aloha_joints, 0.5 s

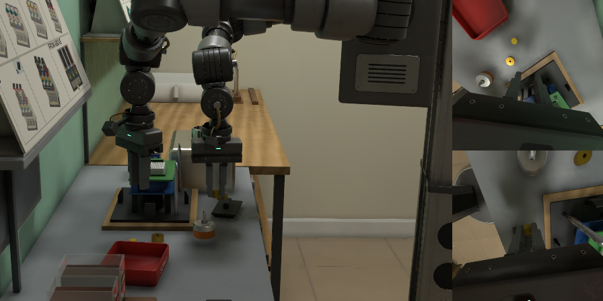R joints 83 -11 -111 91 -70 -7 85, 397 53 838, 0 0 -100, 96 29 0, 16. L joints 95 16 -121 90 -60 5 36, 544 159 882, 0 0 -100, 79 -61 0, 27. Torso joints 776. Base. Camera 101 1509 1333, 18 -95 -26, -98 -19 2
[1.662, 0.279, -2.114, 1.568, -1.053, 0.087, 0.630, 0.24, 1.445, -0.183, -1.939, 1.595, -1.229, -0.129, 1.487, 0.14, 0.776, 0.000, 0.000, 0.000]

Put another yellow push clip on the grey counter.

[1.662, 0.280, -2.114, 1.569, -1.053, 0.086, 0.631, 0.24, 1.305, -0.227, -2.010, 1.485, -1.172, -0.226, 1.508, 0.08, 0.776, 0.000, 0.000, 0.000]
